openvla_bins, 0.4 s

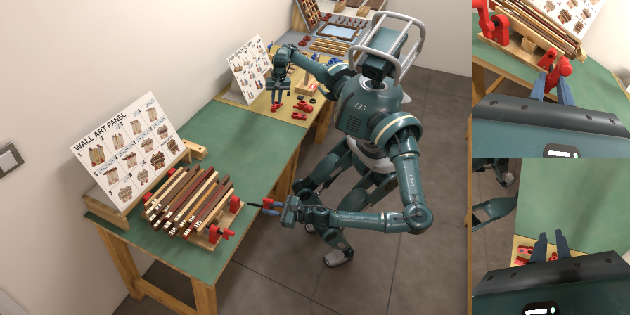R 193 -273 1524, -1 74 68, -100 3 -4, 18. L 118 191 1210, -86 -10 50, 35 -82 46, 23. Base. Camera 1059, 1 -73 -68

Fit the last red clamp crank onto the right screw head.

128 128 128 128 128 128 42 124 143 130 164 101 153 0 128 128 128
